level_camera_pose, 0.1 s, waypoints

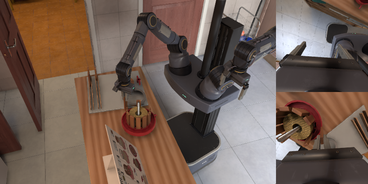R -81 1065 1050, 0 100 0, -89 0 45, 10. L 446 829 872, 0 100 0, -52 0 86, 110. Base. Camera 1233, 0 69 72, 100 0 0
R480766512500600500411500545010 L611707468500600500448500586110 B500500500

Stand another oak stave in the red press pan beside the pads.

R485767504500600500414500551000 L611707468500600500448500585110 B501501500
